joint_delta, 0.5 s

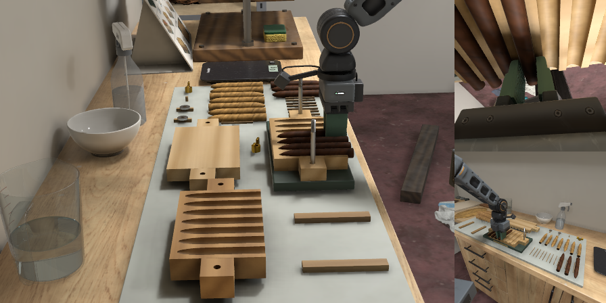R joints 20 15 117 0 48 -1, 426 -131 73, 0 0 -100, -33 -95 0, 19. Torso joints 512. Base. Camera 987 962 557, -28 -88 -40, -95 32 -3

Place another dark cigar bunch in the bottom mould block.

R602475412500613702509 B500500500
